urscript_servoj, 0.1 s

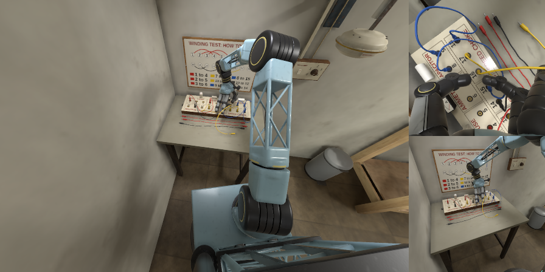R joints 13 49 19 79 -30 73 -113, 783 -96 95, -26 -25 -93, -61 79 -5, 21, tips 0 -23 158, 30 125 157, 0 21 160, -30 125 157. Torso joints 445. Base. Camera 13 195 786, 58 -7 -81, -12 -99 0
servoj([0.2297, 0.8510, 0.3247, 1.3746, -0.5158, 1.2753, -1.9639])
rq_move(220)
set_thumb([0.000, -0.023, 0.158])
set_index([0.030, 0.125, 0.157])
set_middle([0.000, 0.021, 0.160])
set_ring([-0.030, 0.125, 0.157])
set_torso([0.445])
set_base([0.000, 0.000, 0.0000])

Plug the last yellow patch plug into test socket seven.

servoj([0.2011, 0.8028, 0.3035, 1.3999, -0.5509, 1.2628, -1.9186])
rq_move(221)
set_thumb([0.000, -0.022, 0.158])
set_index([0.030, 0.124, 0.157])
